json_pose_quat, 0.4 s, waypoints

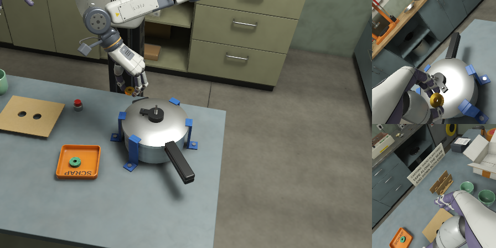R 482 -177 1155, 57 59 -58, 50 -80 -33, 96, tips 15 -12 123, 21 106 124, 4 106 125, -13 107 122, -28 104 102. L 563 191 1003, 0 -1 -100, -21 -98 1, 22, tips 15 -29 124, 24 -66 125, 6 -66 125, -11 -42 56, -22 -42 51. Camera 1412 413 1777, -69 -3 -72, -14 99 9
{"right": {"position": [0.482, -0.177, 1.155], "rotation": [0.264, -0.871, -0.170, -0.377], "gripper": 0.096, "thumb": [0.015, -0.012, 0.123], "index": [0.021, 0.106, 0.124], "middle": [0.004, 0.106, 0.125], "ring": [-0.013, 0.107, 0.122], "little": [-0.028, 0.104, 0.102]}, "left": {"position": [0.563, 0.191, 1.003], "rotation": [0.003, 0.994, -0.105, 0.001], "gripper": 0.022, "thumb": [0.015, -0.029, 0.124], "index": [0.024, -0.066, 0.125], "middle": [0.006, -0.066, 0.125], "ring": [-0.011, -0.042, 0.056], "little": [-0.022, -0.042, 0.051]}}

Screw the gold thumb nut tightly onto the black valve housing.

{"right": {"position": [0.483, -0.177, 1.155]}, "left": {"position": [0.577, 0.270, 1.006], "rotation": [0.001, 1.000, -0.001, 0.000], "gripper": 0.008, "thumb": [0.016, -0.045, 0.119], "index": [0.022, -0.056, 0.122], "middle": [0.006, -0.058, 0.122], "ring": [-0.011, -0.043, 0.056], "little": [-0.021, -0.041, 0.051]}}
